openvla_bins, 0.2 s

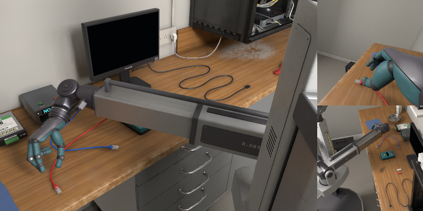R -304 167 779, 20 98 -5, -74 12 -66, 30, tips 16 24 122, 24 70 123, 6 67 123, -8 31 78, -18 32 70. Camera 636, 0 -84 -54

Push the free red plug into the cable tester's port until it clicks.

128 129 127 125 125 129 68 127 129 128 128 128 128 128 128 128 128 128 128 128 128 128
